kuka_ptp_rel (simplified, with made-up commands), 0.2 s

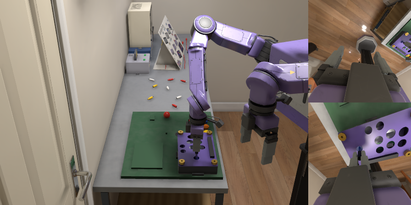R joints 116 33 40 115 -66 -59 112, 425 -157 115, 0 0 -100, -46 -89 0, 13. L joints 162 41 30 112 -18 -93 65, 439 242 392, 0 0 -100, 0 -100 0, 94. Torso joints 826. Base. Camera 939 897 982, -27 -83 -49, -95 32 -2

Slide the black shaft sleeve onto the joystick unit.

R: PTP_REL {A1 -0.65, A2 -0.40, A3 -0.25, A4 -0.38, A5 -0.68, A6 0.67, A7 0.08}
R: GRIP(0.1)
